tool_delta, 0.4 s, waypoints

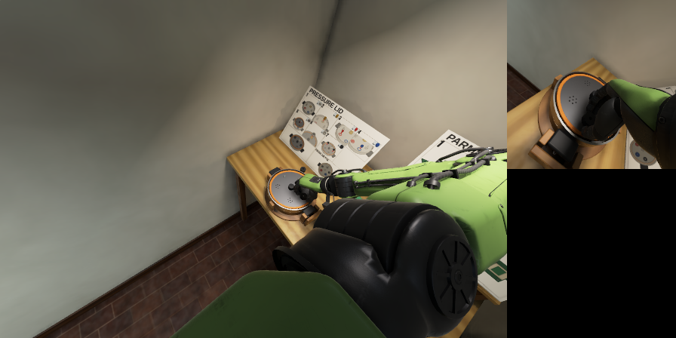R 202 704 373, 0 100 0, -67 0 74, 32, tips 15 23 125, 24 70 125, 6 70 125, -10 40 66. Base. Head -37 54. Camera 785, 0 81 58, 100 0 0

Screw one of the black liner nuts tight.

R499500500500500500492t500505500i500496500m500495500r500501499 B500500500 E501498
